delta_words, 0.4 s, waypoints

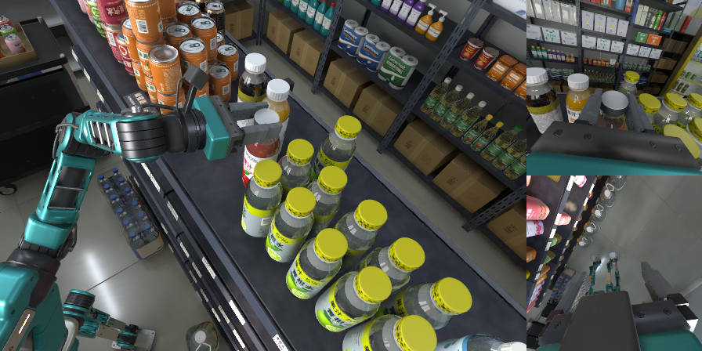R -88 745 -223, 0 100 0, -15 0 -99, 94. L 47 382 383, 89 18 43, 44 0 -90, 43. Camera 1980, 9 82 57, 99 -11 0

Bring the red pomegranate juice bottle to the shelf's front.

R left 1 L left 51 near 28 tipaway 0 close 10
